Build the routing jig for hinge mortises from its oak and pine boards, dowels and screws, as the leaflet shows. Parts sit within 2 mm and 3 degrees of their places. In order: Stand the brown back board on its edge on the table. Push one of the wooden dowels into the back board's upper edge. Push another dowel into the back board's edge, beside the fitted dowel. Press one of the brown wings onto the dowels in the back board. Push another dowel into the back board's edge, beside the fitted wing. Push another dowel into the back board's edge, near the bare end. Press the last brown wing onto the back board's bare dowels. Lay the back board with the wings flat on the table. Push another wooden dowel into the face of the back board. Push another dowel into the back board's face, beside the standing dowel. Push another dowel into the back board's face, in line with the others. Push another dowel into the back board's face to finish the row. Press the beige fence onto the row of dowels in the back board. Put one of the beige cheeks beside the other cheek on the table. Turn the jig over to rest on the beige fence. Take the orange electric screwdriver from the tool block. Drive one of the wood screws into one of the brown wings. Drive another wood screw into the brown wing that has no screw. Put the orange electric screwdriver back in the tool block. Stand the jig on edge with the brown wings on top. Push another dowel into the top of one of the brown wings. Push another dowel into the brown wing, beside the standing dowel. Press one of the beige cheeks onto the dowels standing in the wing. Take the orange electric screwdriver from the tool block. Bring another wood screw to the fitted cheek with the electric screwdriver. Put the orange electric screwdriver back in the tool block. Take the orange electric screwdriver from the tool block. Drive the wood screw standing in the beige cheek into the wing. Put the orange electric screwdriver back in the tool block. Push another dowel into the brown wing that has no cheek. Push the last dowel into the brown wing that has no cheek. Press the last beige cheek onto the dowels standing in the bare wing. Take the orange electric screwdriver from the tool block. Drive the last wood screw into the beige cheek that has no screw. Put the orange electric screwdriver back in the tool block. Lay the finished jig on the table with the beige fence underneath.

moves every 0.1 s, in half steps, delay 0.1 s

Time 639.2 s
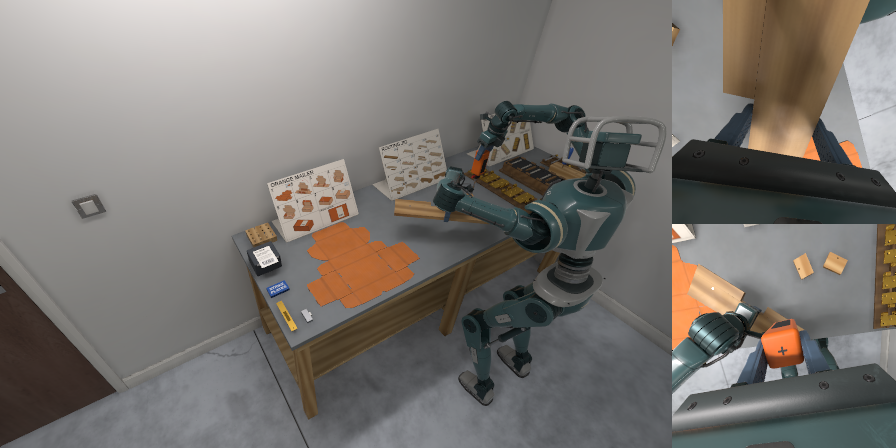C540 R649689583488598517583500556042e728650588 L620757571501600500482500402076e594681505

B501524503
B502525503
B502527503
B502527503
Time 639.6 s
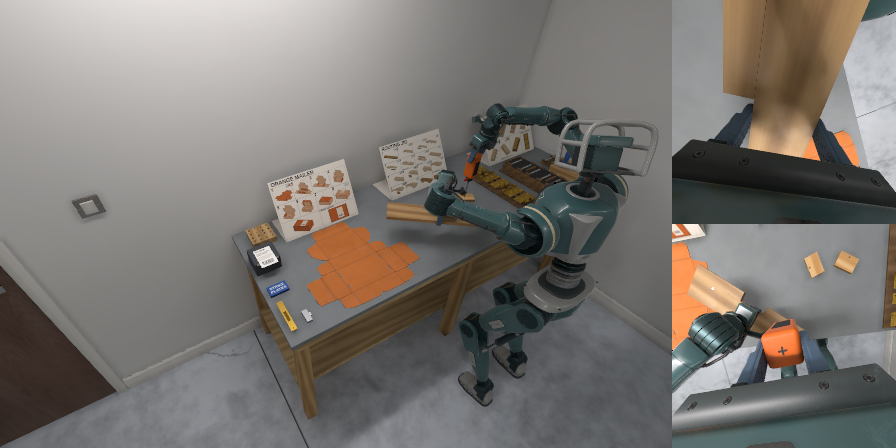C540 R639689578488598517582500557042e719650584 L610757566501600500483500401076e585681499

B501529503
B501529503
B501530503
B502531504
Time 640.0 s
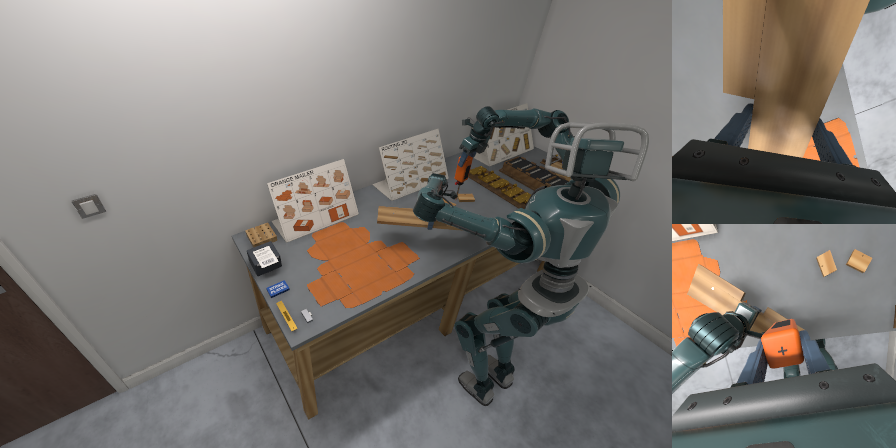C540 R627689571488598517582500558042e707650578 L599757559501600500484500401076e575681492

B502532504
B502532504
B502533503
B502534504
